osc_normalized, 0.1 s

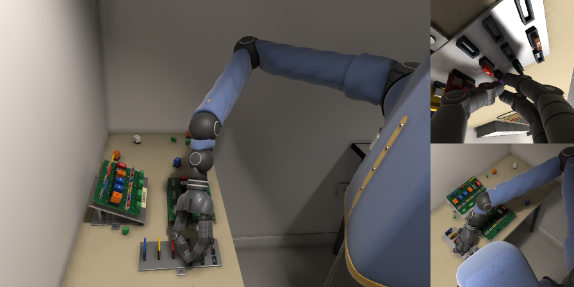R 548 118 37, -14 57 -81, -97 10 24, 0, tips 0 -8 175, 15 10 178, -15 5 176. Base. Camera 312 745 748, 25 -84 -47, -94 -32 7

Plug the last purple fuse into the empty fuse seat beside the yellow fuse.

[0.000, 0.000, 0.000, 0.000, 0.000, 0.000, 1.00, 0.000, 0.000, 0.000, 0.000, 0.000, 0.000, 0.000, 0.000, 0.000, 0.000, 0.000, 0.000]
